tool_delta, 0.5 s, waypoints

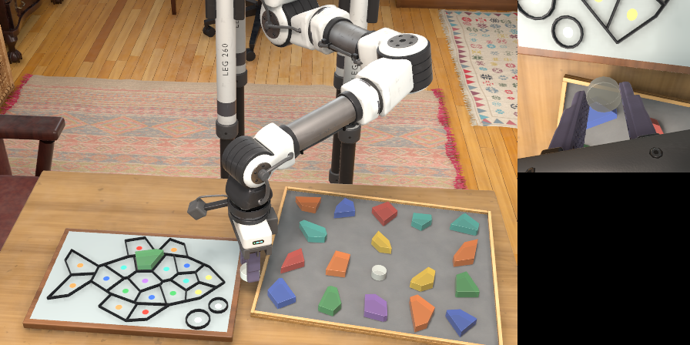R -15 875 903, 0 100 1, -26 -1 96, 33. Base. Camera 946, 0 60 80, 100 0 0

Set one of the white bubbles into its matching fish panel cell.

R597456513501499500492 B499500500
